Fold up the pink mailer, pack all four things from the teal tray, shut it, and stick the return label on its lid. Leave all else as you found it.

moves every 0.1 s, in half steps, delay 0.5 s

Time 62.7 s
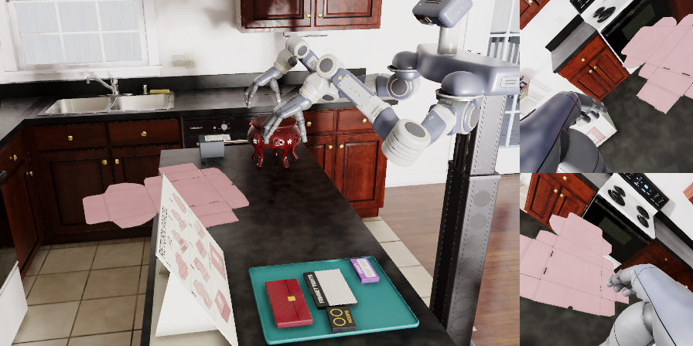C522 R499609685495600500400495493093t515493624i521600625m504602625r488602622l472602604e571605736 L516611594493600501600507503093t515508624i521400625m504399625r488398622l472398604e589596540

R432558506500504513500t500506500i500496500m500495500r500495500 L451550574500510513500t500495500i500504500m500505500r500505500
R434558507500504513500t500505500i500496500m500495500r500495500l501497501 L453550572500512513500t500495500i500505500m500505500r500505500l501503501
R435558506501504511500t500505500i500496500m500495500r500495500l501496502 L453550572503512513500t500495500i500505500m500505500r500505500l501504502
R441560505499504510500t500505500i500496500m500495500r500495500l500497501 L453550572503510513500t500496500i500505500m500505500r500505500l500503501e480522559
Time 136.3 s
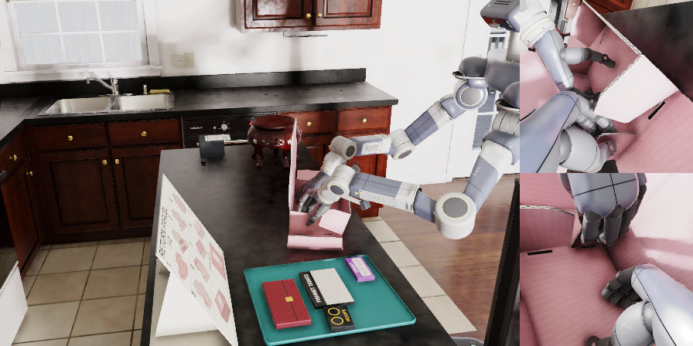C522 R546683617500600500413500451053t515512624i521580625m504580625r487580621l473582609e628644679 L538676588452587505489500401000t515458623i524446624m504445624r487445621l472446609e619635516

R508476509501506498500t498507499i500497500m500495500r500496500l500495500 L505504494
R508444528500524500500t494502500i500497499m500493499r500495500e496488515
R509422542500542500500t494499501i500496499m501493499r500495500l500495500 Lt508470484i495518492r500502500l499501500
R509432542499550494500t496499501i500495500m500494500r500495500l500495500
R509452536498552490500t498500501i500495500m500494500r500495500l500495500
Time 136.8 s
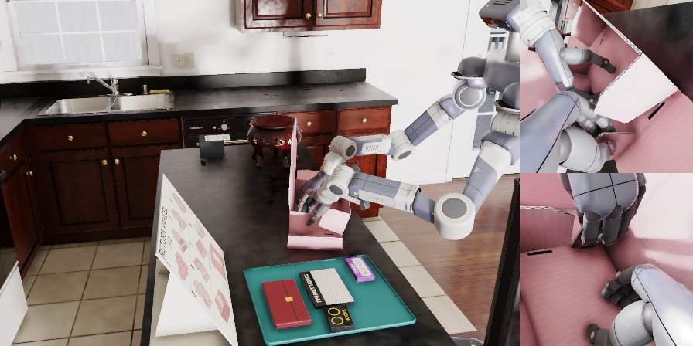C522 R546683617500600500413500451039t522527624i521581626m504580626r487580621l473582609e628645679 L538676588452588506488500401000t516458623i524446625m504445624r487445621l473446609e619636516

R507466529496550489500t499503500i500495500m500494500r500495500l500495500 Lt509471484i502517492r500503499l500502499
R508474525495550488500t500503500i500494500m500494500r500495500l500495500
R509480523494550485500t500504500i500495500m500494500r500495500l500495500
R509480523494550485500t500504500i500495500m500494500r500495500l500495500 Lt507471484i499519491
